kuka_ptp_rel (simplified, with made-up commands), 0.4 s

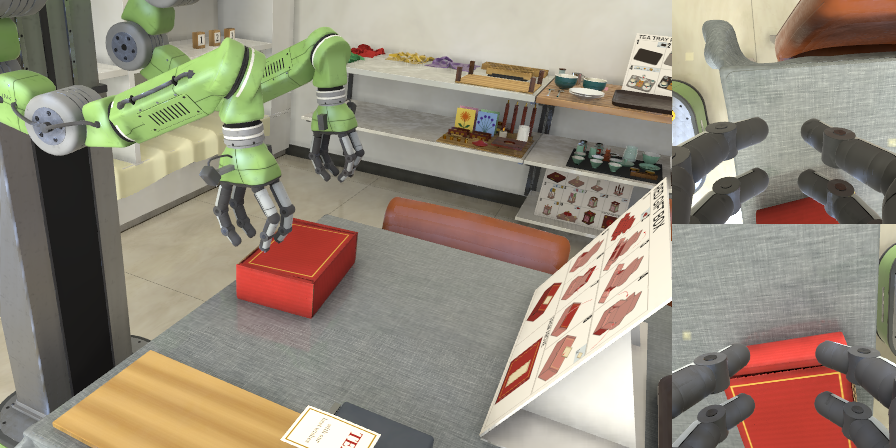R joints -10 -23 85 55 126 140 -37, 499 -123 142, 14 1 -99, -98 11 -14, 40, tips 19 -28 146, 18 28 146, -18 28 147, -18 -28 147. L joints 9 -32 80 72 126 141 -69, 460 256 125, 17 1 -99, 98 -10 17, 19, tips 18 18 147, 18 -18 146, -18 -17 147, -18 17 146. Torso joints 650. Base. Camera 944 -820 551, -37 83 -42, 90 43 6

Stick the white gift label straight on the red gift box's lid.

R: GRIP(40.3)
L: PTP_REL {A1 4.00, A2 0.40, A3 0.31, A4 -0.99, A5 1.01, A6 -0.39, A7 -3.41}
L: GRIP(19.5)
SET_base({forward 1.0, left -20.1, turn_left -0.28})
